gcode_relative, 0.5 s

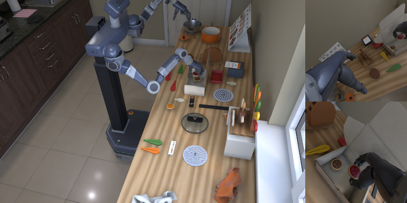R 580 49 117, -1 -1 -100, 94 34 -1, 41, tips 15 18 124, 24 75 125, 6 73 125, -10 42 58, -22 41 53. L 414 376 381, 0 0 -100, -100 0 0, 96, tips 15 12 123, 24 -105 124, 6 -106 125, -10 -40 66, -22 -39 60. Base. Camera 732 -1437 1279, -24 68 -69, 96 25 -8

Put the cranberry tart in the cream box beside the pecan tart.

T1 G91 G1 X1.1 Y6.2 Z-2.0 A0.0 B0.0 C0.0 S25.7
T1 M100 (thumb) -0.2 -1.7 1.4
T1 M100 (index) 0.5 0.2 0.5
T1 M100 (middle) 0.2 1.1 0.3
T1 M100 (ring) -0.1 0.0 1.4
T2 G91 G1 X-0.1 Y-0.4 Z0.1
